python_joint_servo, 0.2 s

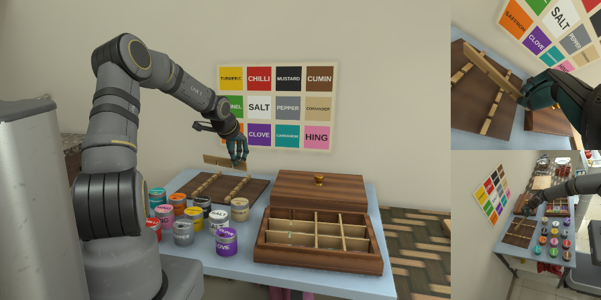R joints -26 35 -38 94 25 20 0, 606 -48 118, 4 0 -100, 94 -35 3, 0, tips 13 32 104, 18 45 104, 4 45 102. Torso joints 517. Base. Camera -365 -323 478, 91 29 -30, 29 -95 -3
arm.servo_j([-0.451, 0.618, -0.659, 1.641, 0.440, 0.352, 0.006])
arm.gripper.move(0.000)
arm.move_thumb(0.013, 0.032, 0.104)
arm.move_index(0.018, 0.045, 0.104)
arm.move_middle(0.004, 0.045, 0.102)
torso.move(0.517)
base.move(0.000, 0.000, 0.000)

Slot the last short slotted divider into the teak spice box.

arm.servo_j([-0.634, 0.547, -0.894, 1.850, 0.383, 0.329, 0.206])
arm.move_thumb(0.014, 0.046, 0.099)
arm.move_index(0.017, 0.038, 0.101)
arm.move_middle(0.004, 0.039, 0.099)
